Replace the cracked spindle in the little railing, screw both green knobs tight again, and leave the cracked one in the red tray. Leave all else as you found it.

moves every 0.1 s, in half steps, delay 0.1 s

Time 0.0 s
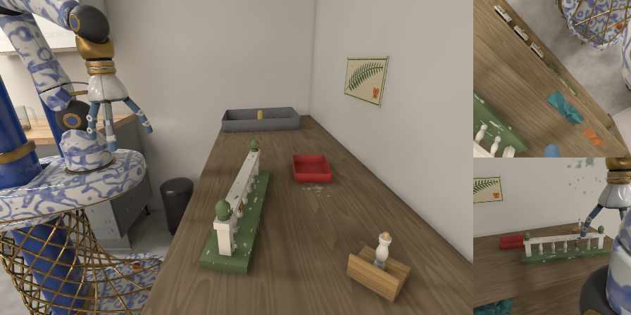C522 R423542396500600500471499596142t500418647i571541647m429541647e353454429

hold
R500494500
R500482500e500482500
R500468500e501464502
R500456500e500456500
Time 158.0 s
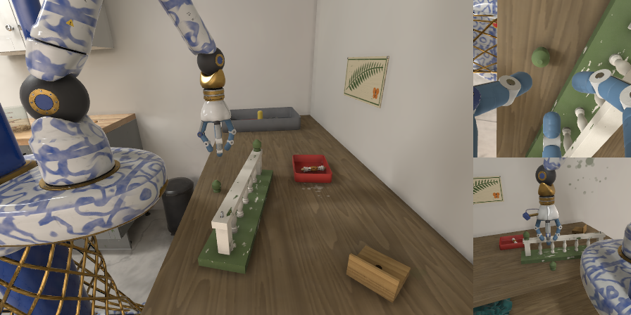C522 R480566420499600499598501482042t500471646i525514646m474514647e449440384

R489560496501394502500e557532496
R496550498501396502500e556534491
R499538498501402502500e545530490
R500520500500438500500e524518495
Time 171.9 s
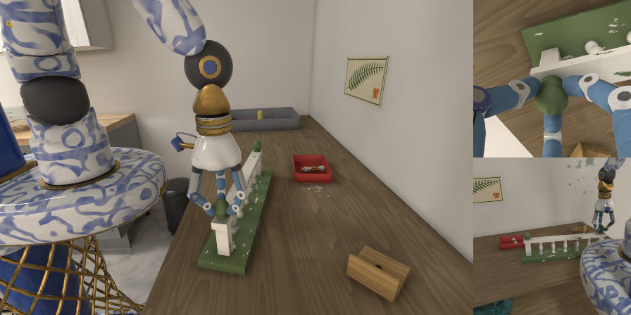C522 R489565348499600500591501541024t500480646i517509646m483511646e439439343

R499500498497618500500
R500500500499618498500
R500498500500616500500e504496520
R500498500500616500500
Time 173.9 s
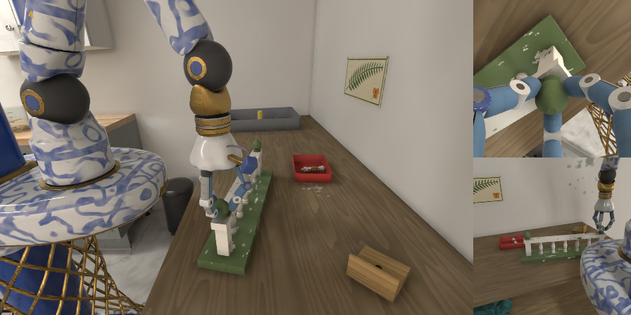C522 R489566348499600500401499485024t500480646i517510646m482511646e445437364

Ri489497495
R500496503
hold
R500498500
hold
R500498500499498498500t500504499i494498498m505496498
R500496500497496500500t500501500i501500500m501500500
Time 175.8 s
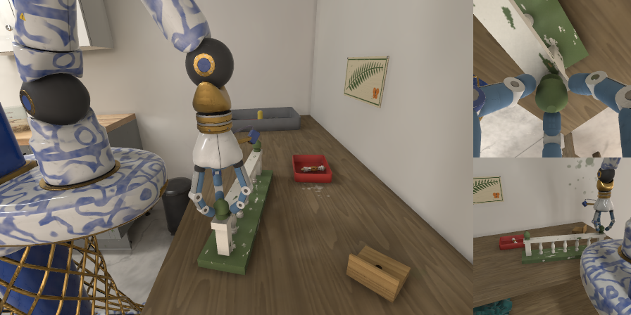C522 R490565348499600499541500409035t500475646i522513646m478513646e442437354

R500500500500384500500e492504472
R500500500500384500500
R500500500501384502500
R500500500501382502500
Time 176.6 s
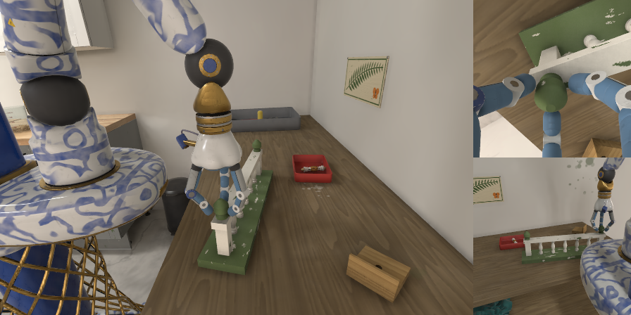C522 R490565348499600499581501559035t500474646i522513646m478513646e438440342

R500500500501384502500
R500500500501384502500
R500500500500384500500
R498500501500382500500e488522455
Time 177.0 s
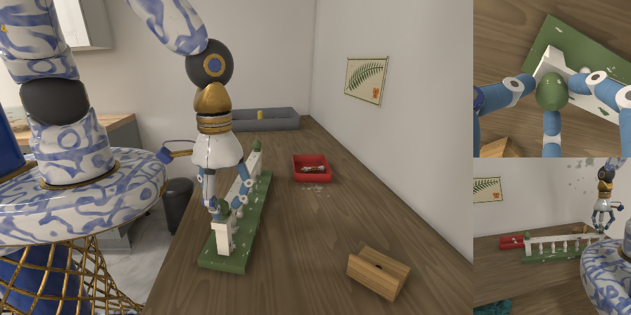C522 R490565348499600499505501600035t500474646i522513646m478513646e436443333

R498500501501382502500
R500500500501384502500
R500500500500410500500
R500500500500458500500
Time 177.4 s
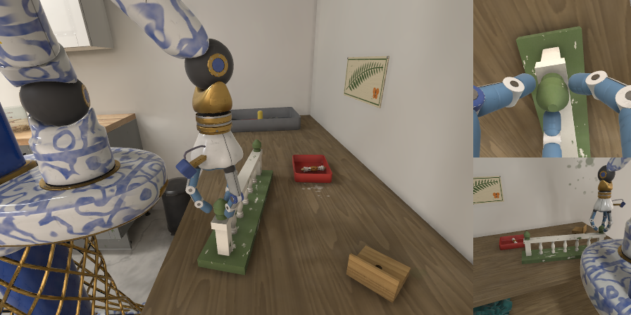C522 R490565348499600499427500569035t500474646i522513646m478513646e434448324

R500500500500490500500
hold
hold
hold
hold
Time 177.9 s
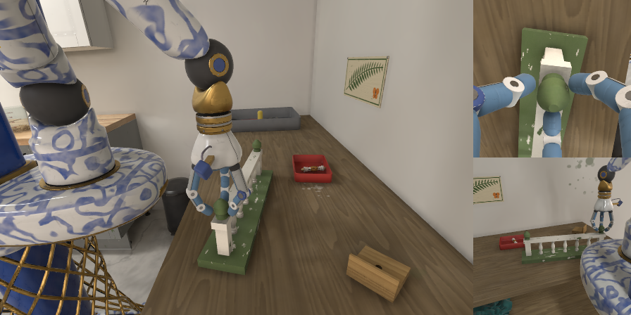C522 R490565348499600499421500561035t500474646i522513646m478513646e434449323

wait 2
R497502500501502502500t500504500i496498500m504498500
R496502498503504500500
R499500498502506499500i496498500
R500500500500506500500t500504500i496498500m503498500
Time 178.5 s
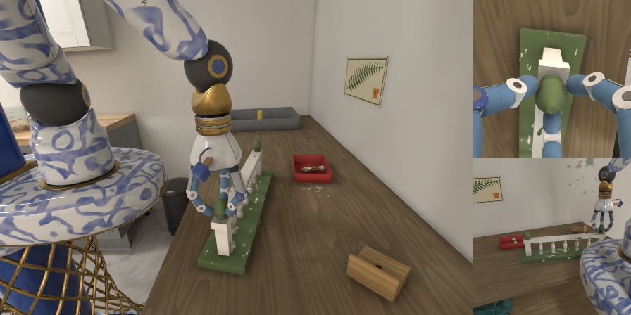C522 R489565348499600500422499563028t500478646i519511646m481511647e434449323

R500502500498514501500t500502500i497498499m503498499
R500502500500528500500t500505498i493496497m507495497
R500502500500564500500t500508496i489494494m511493494
R500502500500600500500e509480535
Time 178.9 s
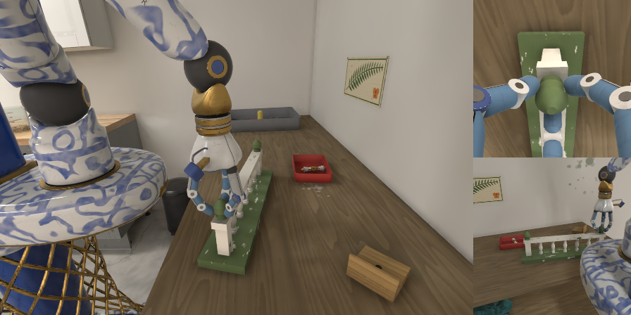C522 R489565348499600500441499581025t500479646i518510646m482511646e435447326

R500500500498614501500t500508496i489494494m511492494
R500500500498616501500t500509496i487494494m512491494
R500500500497618500500t500511495i486493493m514490492
R499498498499618498500
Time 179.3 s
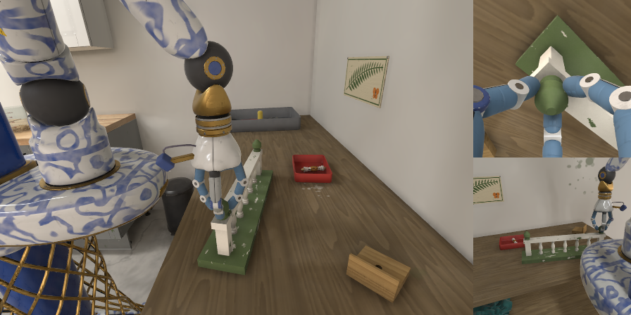C522 R489566348499600500525500597025t500479645i517510646m483510646e437442336

R500498497500616500500
R500498497500616500500e509490529
R500498500498618501500
R500498500498618501500
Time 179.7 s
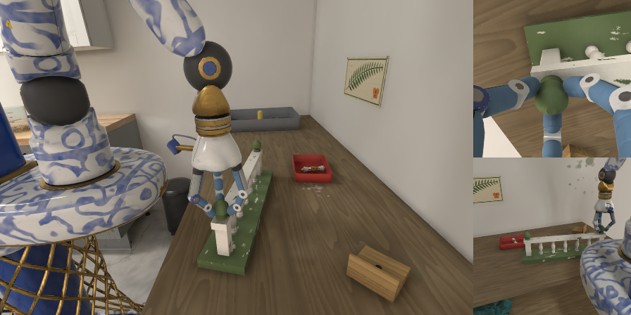C522 R489566348499600500591501542024t500479645i517510646m483510646e439439344

R500498500499618498500
R500498500499616498500
R500498500500616500500
R500498500500618500500
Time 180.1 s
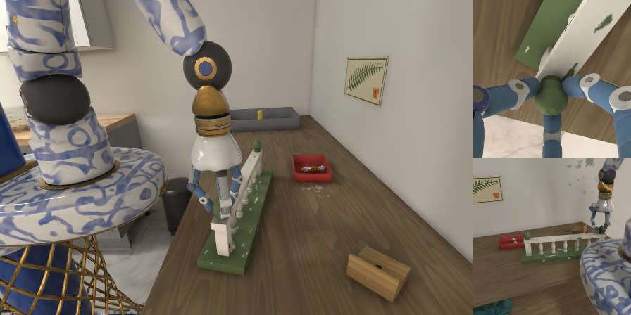C522 R489566348499600500590501456024t500479645i517510645m483510646e441438350

R500498500500618500500e504498520
R500498500498616501500
R498498501498616501500
R498498501499616498500
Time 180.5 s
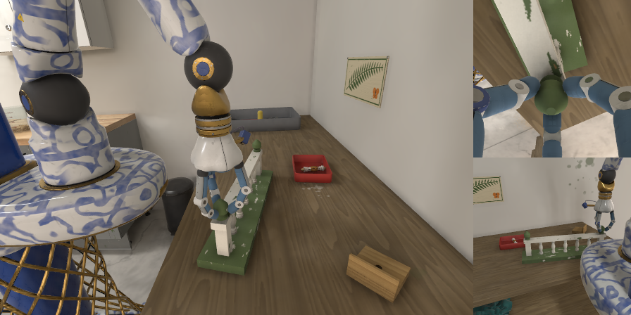C522 R489566348499600500522501402024t500479645i517510645m482510646e443438356

R498498501499618498500
R500498500498618501500
R500498500498618501500
R500498500499616498500e503498516
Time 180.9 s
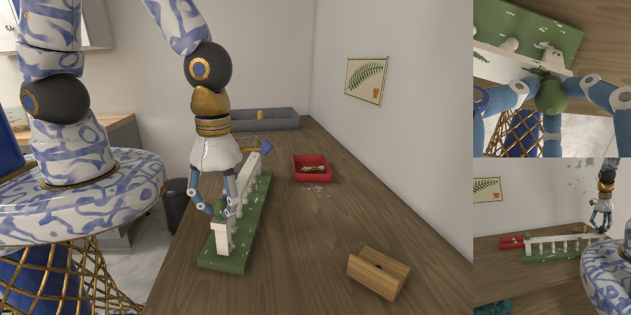C522 R489566348498600500447499415024t500479645i517510645m483510646e444437360

R500498500499616498500
R500498500500610500500
R500498500500568500500
R500498500
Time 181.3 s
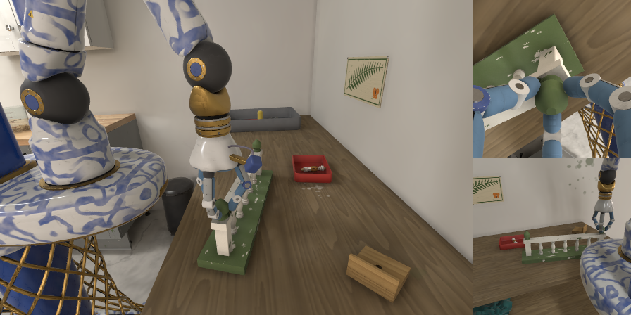C522 R489566348499600501401499484024t500479645i517510645m483510646e445437364

R500498500498504501500
hold
hold
hold
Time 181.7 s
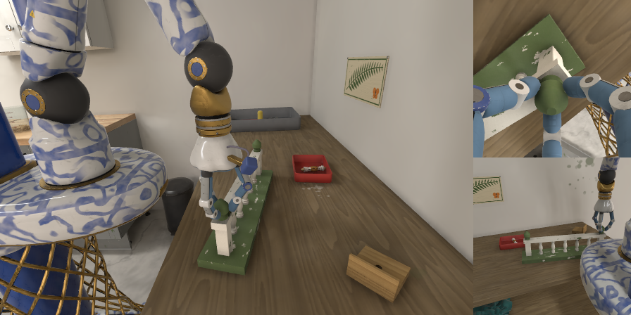C522 R489566348498600500401499485024t500479645i517510645m482510646e446437365

hold
R500498500499496498500t500506498i493497497m507495497
R500498500500492497500t500499500i499500500m501500500
R500498500502484499500i501500500m499501500
R500498500500468500500t500498500i501500500m499501500
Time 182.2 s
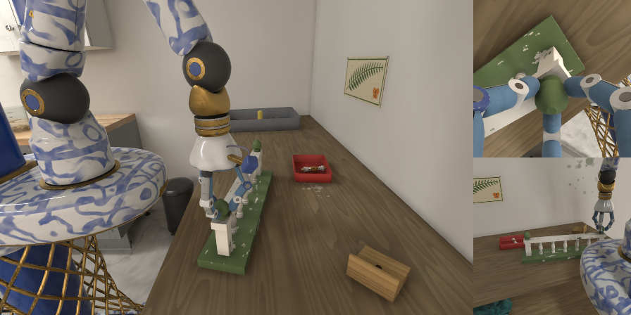C522 R489566348500600500402500479027t500478646i518511646m481511646e445437364

R500498500498434501500t500498500i502500500m499501500
R500498500500402500500
R500498500500386500500t500500499
R500498500500382500500t500501500
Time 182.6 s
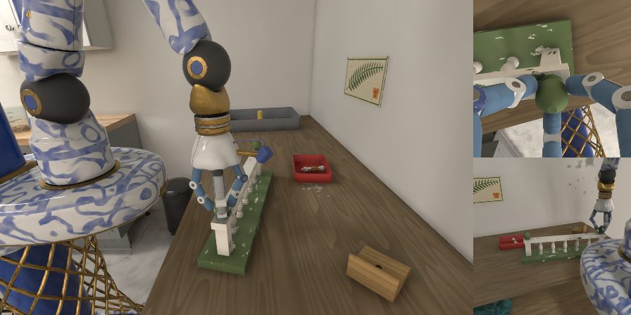C522 R489565348500600500436500423030t500476646i520511646m480511646e444437361

R500498500501382502500t500499500i501501500m498501500
R500498500500384503500t500499501i502501500e492502472
R500498500500384500500t500498501
R500498500500382500500i502501500
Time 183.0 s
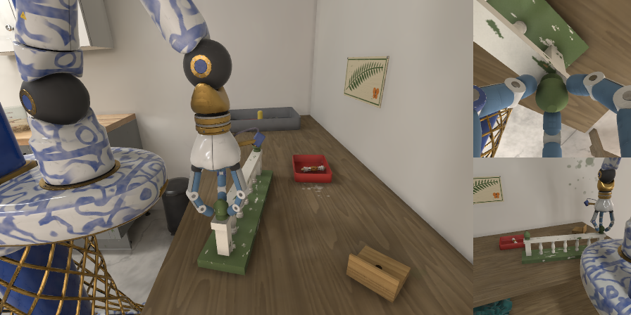C522 R489565348500600500519500402033t500475646i521512646m479512646e442437356

R500500500501382502500
R500500500501384502500t500499500m499501500
R502500499500384500500
R500500500500382500500
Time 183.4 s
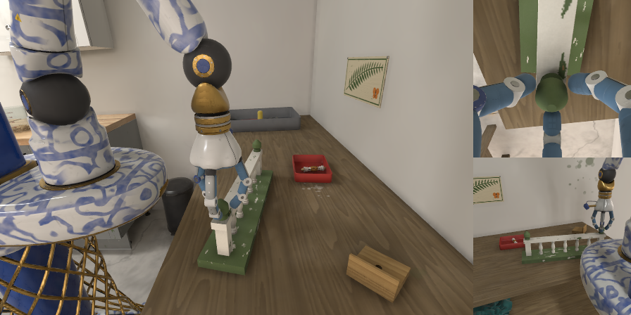C522 R489565348500600500588500453035t500474646i522512646m478513646e441437351

R500500500500382500500e491506468
R500500500500384500500
R500500500500384500500
R500500500500384503500
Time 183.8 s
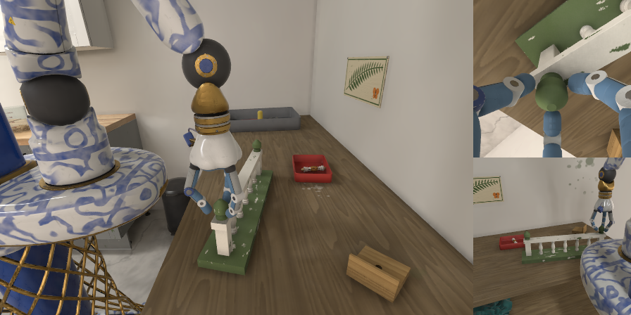C522 R489565348500600500592500539036t500474646i522512646m478513646e439439345

R500500500498382501500
R500500500500382500500e490512461
R498500501500384500500
R500500500501384502500
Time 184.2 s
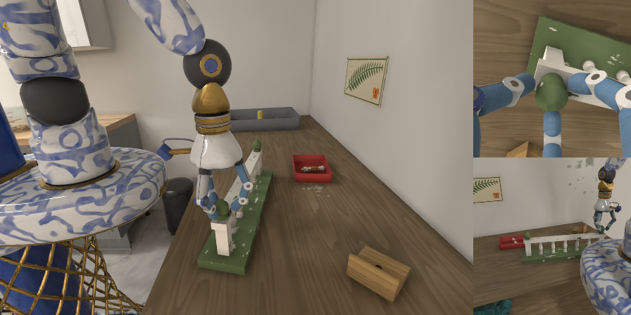C522 R489565348500600500527500596036t500474646i522512646m478513646e437441337

R500500500501382502500
R499500498500384500500e486524454
R499500498500384500500
R500500500500392500500
